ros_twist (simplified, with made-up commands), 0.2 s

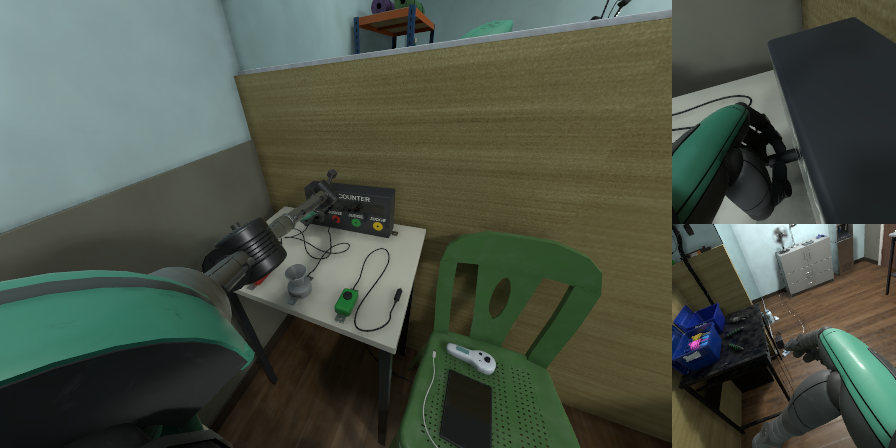R 379 -500 455, 78 -23 -58, -25 -97 4, 96, tips 15 -12 123, 21 106 124, 4 106 125, -13 107 122, -28 104 102. L 612 655 35, 40 16 -90, 36 -93 0, 0, tips 12 -37 105, 18 -58 108, 7 -45 63, -10 -42 56, -22 -41 51. Base. Head 42 27. Camera 129 61 499, 59 60 -54, 66 -74 -9

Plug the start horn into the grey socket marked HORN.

right_twist: {linear: {x: 0.000, y: 0.000, z: 0.000}, angular: {x: 0.00, y: 0.00, z: 0.00}}
right_gripper: {position: 0.096}
right_thumb: {thumb_x: 0.000, thumb_y: 0.000, thumb_z: 0.000}
right_index: {index_x: 0.000, index_y: 0.000, index_z: 0.000}
right_middle: {middle_x: 0.000, middle_y: 0.000, middle_z: 0.000}
right_ring: {ring_x: 0.000, ring_y: 0.000, ring_z: 0.000}
right_little: {little_x: 0.000, little_y: 0.000, little_z: 0.000}
left_twist: {linear: {x: -0.021, y: -0.001, z: 0.000}, angular: {x: 0.00, y: 0.00, z: 0.00}}
left_gripper: {position: 0.000}
left_thumb: {thumb_x: 0.000, thumb_y: 0.000, thumb_z: 0.000}
left_index: {index_x: 0.000, index_y: 0.000, index_z: 0.000}
left_middle: {middle_x: 0.000, middle_y: 0.000, middle_z: 0.000}
left_ring: {ring_x: 0.000, ring_y: 0.000, ring_z: 0.000}
left_little: {little_x: 0.000, little_y: 0.000, little_z: 0.000}
cmd_vel: {linear: {x: 0.001, y: 0.000}, angular: {z: -0.01}}
head: {pan: 0.00, tilt: 0.00}
